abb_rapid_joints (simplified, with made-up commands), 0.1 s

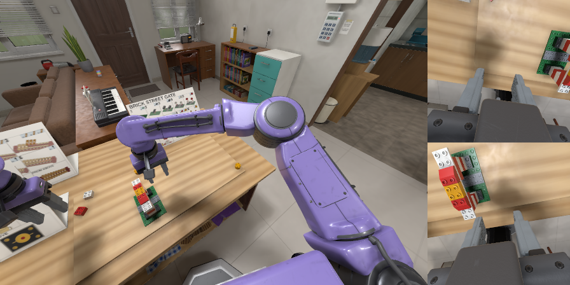R joints 116 -2 72 79 -33 -94 82, 454 102 228, 1 0 -100, 34 -94 0, 45. L joints 168 1 -26 120 22 -58 6, 393 396 240, 0 -1 -100, 35 -94 0, 45. Torso joints 713. Base. Camera 129 -20 672, 69 -18 -70, -25 -97 0
T_ROB_R: MoveAbsJ [116.0,-1.9,72.4,78.7,-32.6,-94.0,81.9], v10, fine, tool0;
T_ROB_R: g_MoveTo 45.0;
T_ROB_L: MoveAbsJ [168.0,0.9,-26.3,119.9,21.6,-57.7,5.6], v10, fine, tool0;
T_ROB_L: g_MoveTo 44.6;
Set_torso [713.0];
Set_base [0.0,0.0,0.0];

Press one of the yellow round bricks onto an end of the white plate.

T_ROB_R: MoveAbsJ [117.1,12.0,69.9,88.6,-34.6,-93.6,79.6], v600, fine, tool0;
T_ROB_L: MoveAbsJ [168.1,0.8,-26.3,120.0,21.6,-57.6,5.7], v10, fine, tool0;
